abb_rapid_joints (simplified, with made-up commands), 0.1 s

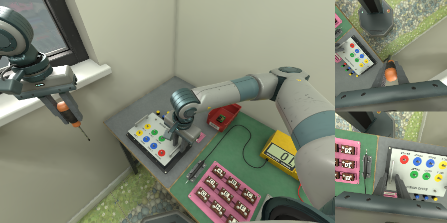R joints 75 36 -91 134 -107 91 -27, 416 -125 62, 1 0 -100, 82 57 1, 30. L joints 91 47 -74 125 -80 103 -95, 483 220 257, 0 0 -100, -10 99 0, 29. Torso joints 706. Base. Head -12 49. Camera 132 -15 628, 64 -14 -75, -21 -98 0
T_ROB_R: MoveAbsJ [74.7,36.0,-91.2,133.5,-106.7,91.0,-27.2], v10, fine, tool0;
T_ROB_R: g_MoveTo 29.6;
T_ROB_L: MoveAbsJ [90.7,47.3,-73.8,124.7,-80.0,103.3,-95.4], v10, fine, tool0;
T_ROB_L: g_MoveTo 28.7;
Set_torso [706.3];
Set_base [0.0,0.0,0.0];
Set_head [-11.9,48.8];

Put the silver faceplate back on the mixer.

T_ROB_R: MoveAbsJ [74.9,36.1,-91.0,133.8,-106.5,91.1,-27.1], v20, fine, tool0;
T_ROB_L: MoveAbsJ [98.1,43.1,-83.6,124.9,-78.4,96.1,-65.3], v400, fine, tool0;
T_ROB_L: g_MoveTo 0.0;
Set_base [0.0,0.1,0.0];
Set_head [-11.8,48.7];
